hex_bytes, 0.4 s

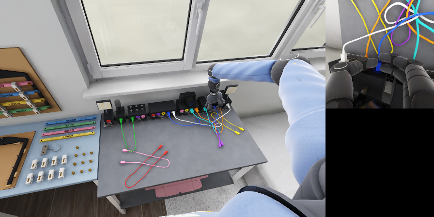R 436 910 811, 30 95 1, -93 29 -23, 3, tips 0 -16 159, 15 6 160, -15 12 161. Base. Head -16 49. Camera 960, 3 75 66, 100 -3 0

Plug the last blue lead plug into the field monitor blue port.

7E48067FF800800800E6C8006BD89D80097F87F80093E86D7FF7FF7FD800800
